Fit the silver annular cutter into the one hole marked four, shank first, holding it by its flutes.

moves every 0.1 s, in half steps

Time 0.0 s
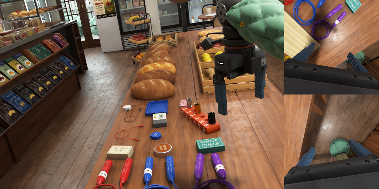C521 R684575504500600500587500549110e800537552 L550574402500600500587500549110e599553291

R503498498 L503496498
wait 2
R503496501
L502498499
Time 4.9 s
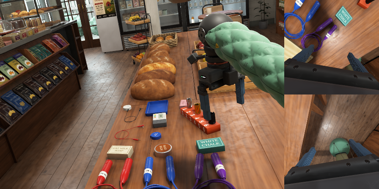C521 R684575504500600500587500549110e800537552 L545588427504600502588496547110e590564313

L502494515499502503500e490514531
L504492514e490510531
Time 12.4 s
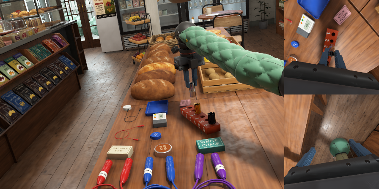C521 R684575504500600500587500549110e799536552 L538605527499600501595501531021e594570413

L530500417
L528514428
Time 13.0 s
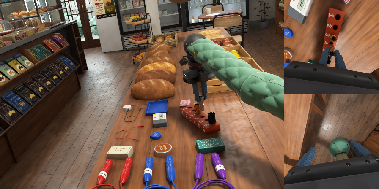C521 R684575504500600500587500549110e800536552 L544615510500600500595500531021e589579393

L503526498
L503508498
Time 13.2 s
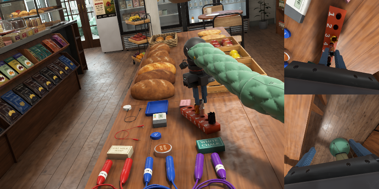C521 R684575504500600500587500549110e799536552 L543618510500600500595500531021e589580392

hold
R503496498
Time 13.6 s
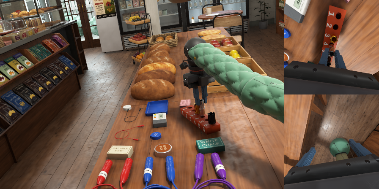C521 R684575504500600500587500549110e799536552 L544618510500600500595500531021e590580392

L502496499
L502496499
L502496499
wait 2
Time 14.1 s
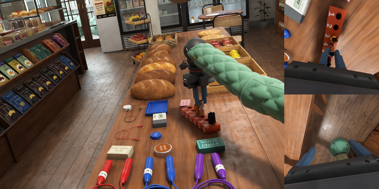C521 R684575504500600500587500549110e799536552 L543618510500600500595500531021e590580392

L502500499
L502504499
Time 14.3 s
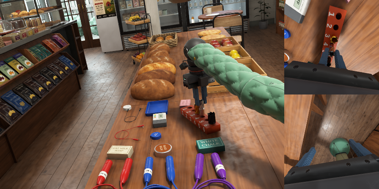C521 R684575504500600500587500549110e799536552 L543618510500600500595500531021e590580393

L503508498
L503510498
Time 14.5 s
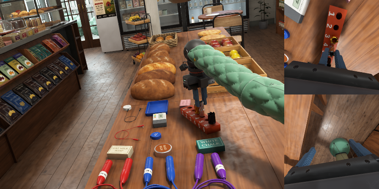C521 R684575504500600500587500549110e799536552 L543620510500600500595500531021e590581392

L502512499
L503514501
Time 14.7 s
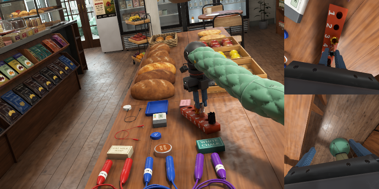C521 R684575504500600500587500549110e799536552 L543622510501600500595499531021e590582392

L503516501
L502516499
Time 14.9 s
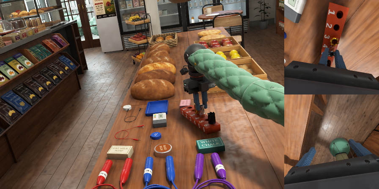C521 R684575504500600500587500549110e799536552 L543624510500600500595500531021e590583393

L502508499
hold
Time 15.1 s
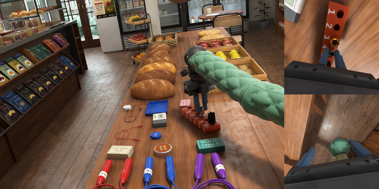C521 R684575504500600500587500549110e799536552 L543625510500600500595500531021e590583392

hold
L503500498500500500525
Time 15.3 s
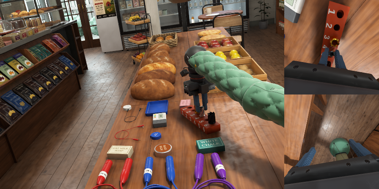C521 R684575504500600500587500549110e799536552 L543625510500600500595500531021e590583392

hold
hold
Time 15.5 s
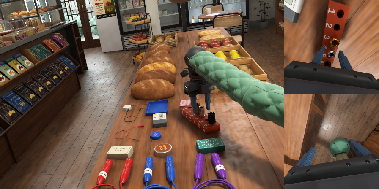C521 R684575504500600500587500549110e799536552 L543626510500600500595500531046e591584392

L502494499
L502486499
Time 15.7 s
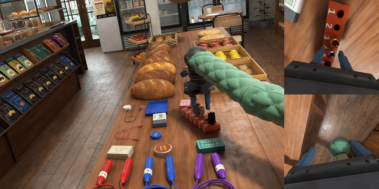C521 R684575504500600500587500549110e799536552 L543626510501600500595499531046e591584392

L503472498
L503456498500500500504
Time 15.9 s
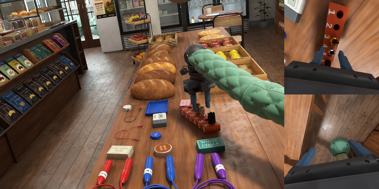C521 R684575504500600500587500549110e799536552 L543623510501600500595500531046e590583392

L503444501
L503434501500500500515
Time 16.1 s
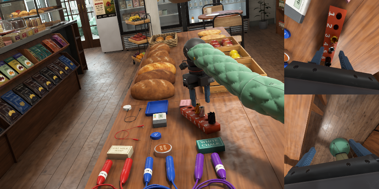C521 R684575504500600500587500549110e799536552 L543616510501600500595499531059e590581393

L504428500
L503430498500500500511
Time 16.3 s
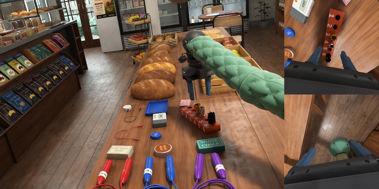C521 R684575504500600500587500549110e799536552 L543609510501600500595499531070e589578393

L503436498e500472523
L503458498
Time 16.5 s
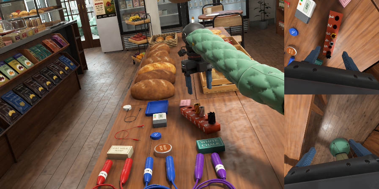C521 R684575504500600500587500549110e799536552 L543603510501600500595499531072e589575394

L503478501
hold
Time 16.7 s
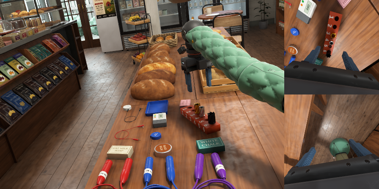C521 R684575504500600500587500549110e799536552 L543602510501600500595499531072e588574394

hold
hold
hold
